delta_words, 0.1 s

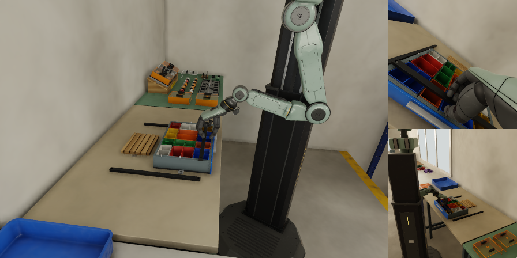R 89 561 1100, -7 100 -1, -99 -7 12, 20, tips 20 34 149, 30 74 148, 8 74 148, -13 48 79. Base. Camera 653, 2 43 90, 100 -4 0

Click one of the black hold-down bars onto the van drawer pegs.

R left 2 down 1 tipright 1 open 6t500500500i501505503m500506503r500500500 B500500500
